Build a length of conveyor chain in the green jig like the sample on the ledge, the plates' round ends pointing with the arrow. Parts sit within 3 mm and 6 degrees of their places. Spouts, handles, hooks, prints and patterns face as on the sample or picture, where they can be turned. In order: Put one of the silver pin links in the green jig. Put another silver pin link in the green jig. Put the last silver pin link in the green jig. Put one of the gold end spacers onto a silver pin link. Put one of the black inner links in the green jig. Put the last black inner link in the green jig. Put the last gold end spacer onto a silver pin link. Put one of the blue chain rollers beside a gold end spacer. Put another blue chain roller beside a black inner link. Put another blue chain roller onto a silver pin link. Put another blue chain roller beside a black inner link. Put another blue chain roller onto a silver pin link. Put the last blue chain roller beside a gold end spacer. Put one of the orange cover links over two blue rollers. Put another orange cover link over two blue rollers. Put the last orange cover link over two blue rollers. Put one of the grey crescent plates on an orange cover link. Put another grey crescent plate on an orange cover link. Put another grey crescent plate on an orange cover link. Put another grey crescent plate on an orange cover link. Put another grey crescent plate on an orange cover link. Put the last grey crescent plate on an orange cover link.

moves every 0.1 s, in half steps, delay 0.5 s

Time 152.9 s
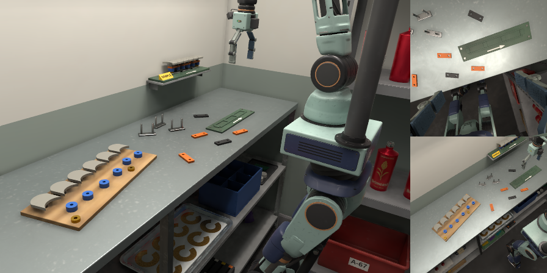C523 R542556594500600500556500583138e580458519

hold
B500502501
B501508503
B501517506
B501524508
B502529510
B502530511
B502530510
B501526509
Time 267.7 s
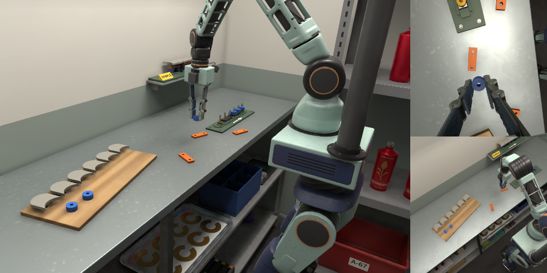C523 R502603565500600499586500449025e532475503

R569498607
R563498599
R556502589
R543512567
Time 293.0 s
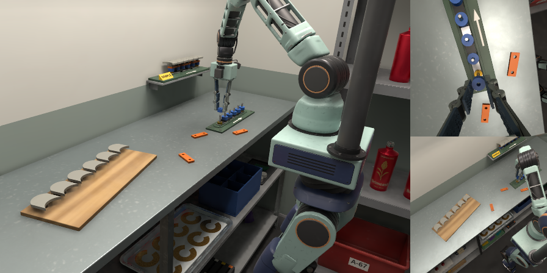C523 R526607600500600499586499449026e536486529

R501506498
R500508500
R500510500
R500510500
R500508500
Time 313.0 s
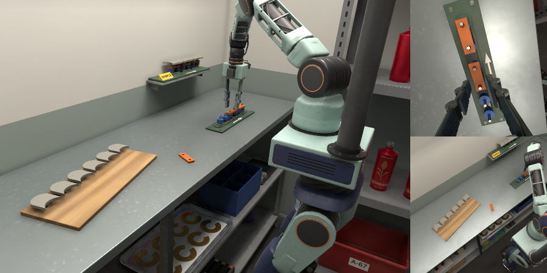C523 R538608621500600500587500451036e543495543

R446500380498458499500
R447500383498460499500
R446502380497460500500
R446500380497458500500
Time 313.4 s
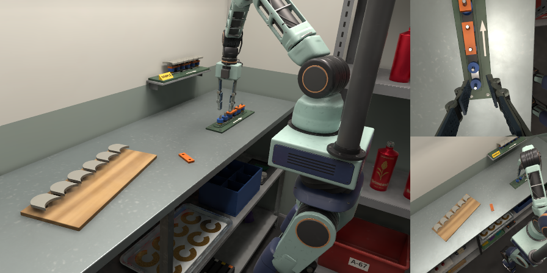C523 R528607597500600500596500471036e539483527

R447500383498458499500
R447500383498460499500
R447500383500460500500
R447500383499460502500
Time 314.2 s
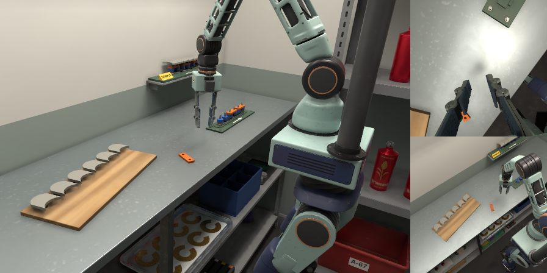C523 R505607545500600501595499532036e540469500

R486552470
R494540492499498502500
R498524499
R500510500
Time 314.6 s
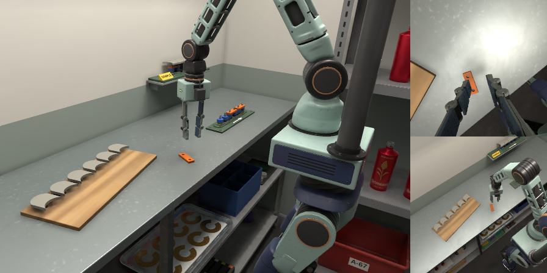C523 R496609524501600501585499552036e539468492

hold
hold
hold
R500508500
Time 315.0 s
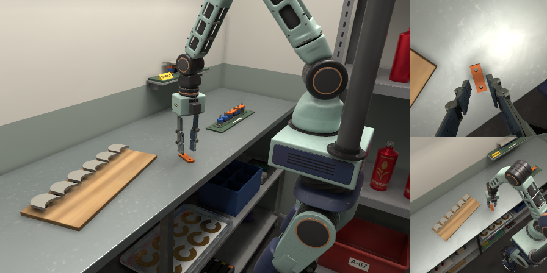C523 R494619518500600500583500556036e532473491

R500516500
R500522500
R499522502
R499518502
R500512500
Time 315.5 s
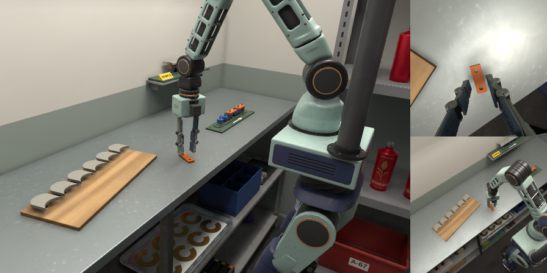C523 R493619518500600500583500556036e531473492

hold
hold
R500500500500500500476
hold
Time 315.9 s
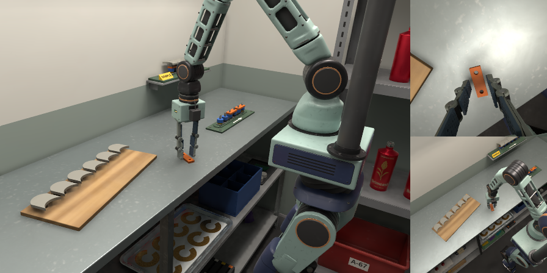C523 R493624518500600500583500556036e529476493

hold
hold
hold
hold
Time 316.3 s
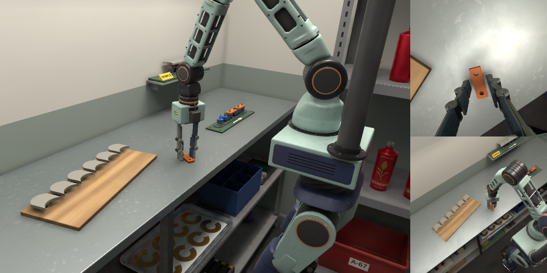C523 R493625518500600500583500556036e528477494

hold
hold
R500484500
R502466501500502500500
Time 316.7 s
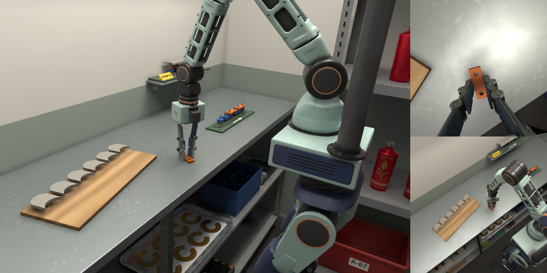C523 R493625518500600500583500556023e528477494

R503436505500508500500e537466474
R507418516498514499500e550460471
R518422538498520499500
R527438564498528499500
R537466590501536498500
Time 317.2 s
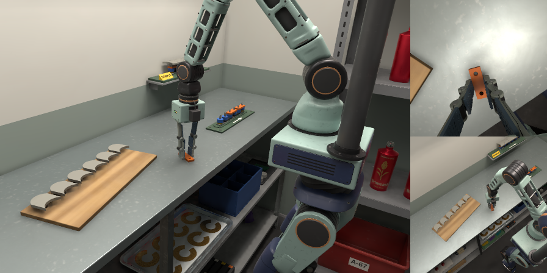C523 R493623518500600500583500556023e528476493

R543488608501544498500
R547500615500546500500
R549500616500544500500
R551500617501544498500
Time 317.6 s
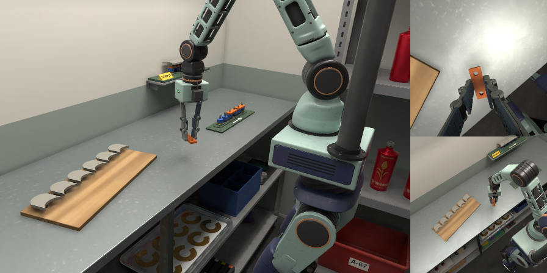C523 R496607524499600500589501545023e538468489

R549500616501546498500
R547500615500546500500
R547500615502544501500
R547500615503544500500
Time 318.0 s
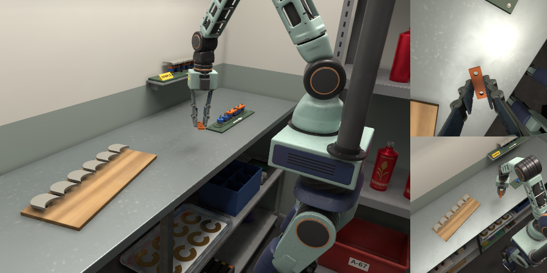C523 R505604547500600499599500515023e540468497

R546500614501542498500
R542500605501534498500
R540502593503524500500
R529512568502514501500
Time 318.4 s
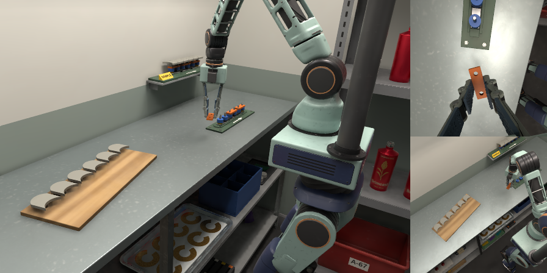C523 R517604576500600499597500477023e538475513

R520522545502506501500
R509524523
R501516508
R500508500
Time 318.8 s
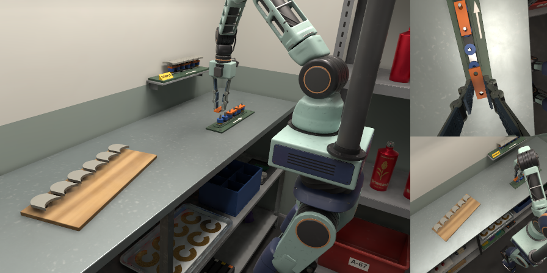C523 R525604597501600499589499454023e536482524

hold
hold
hold
R500502500
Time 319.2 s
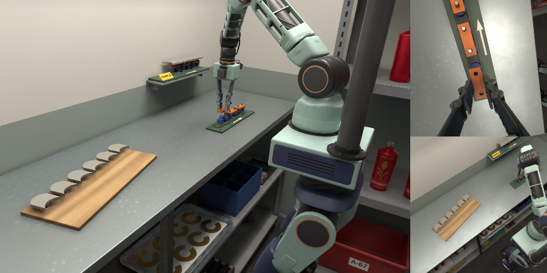C523 R529608605500600499587500450023e537489532

R500506500501500498500
R500508500
R500510500
R500510500
R500510500
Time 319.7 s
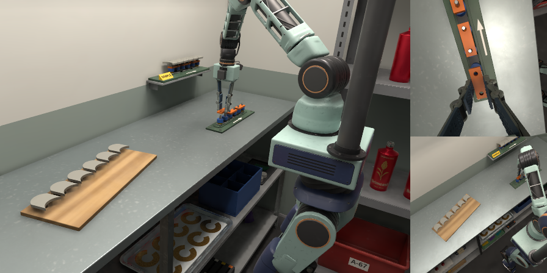C523 R528609605500600500587500450023e537489532

R500508500
hold
hold
R500516500
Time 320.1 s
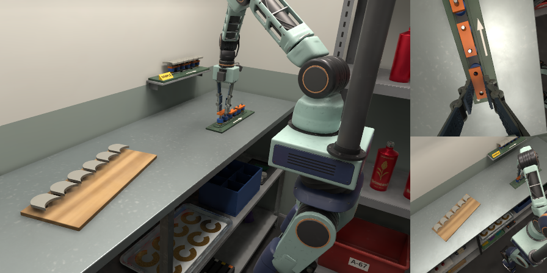C523 R528611605501600500587499450023e536490533

R500524500
R500534500
R500538500
R500538500
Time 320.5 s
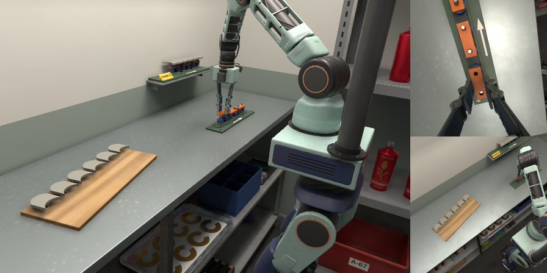C523 R528611605501600500587500450023e536490533

R498532499
R498528499
hold
hold
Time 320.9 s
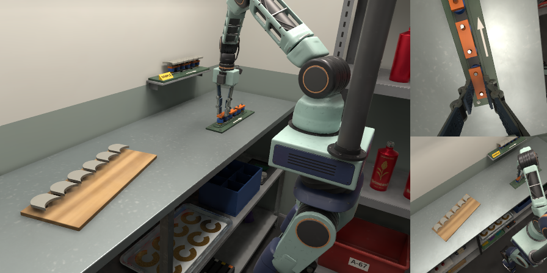C523 R529614606500600500587500450023e536491534

R500514500
R500504500
R500502500
R500502500500500500510
R500502500500500500508
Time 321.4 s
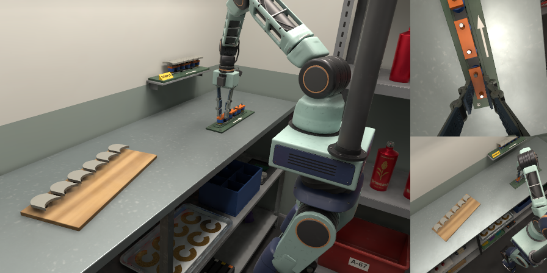C523 R529615606500600500587500450023e536493535

hold
hold
hold
hold
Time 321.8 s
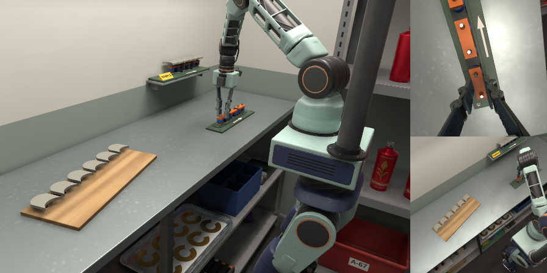C523 R529615606501600500587500450023e536492535

R500492500
R498484499e496494492
R498482499e496494492
R498486499e499494494
Re501498498
hold
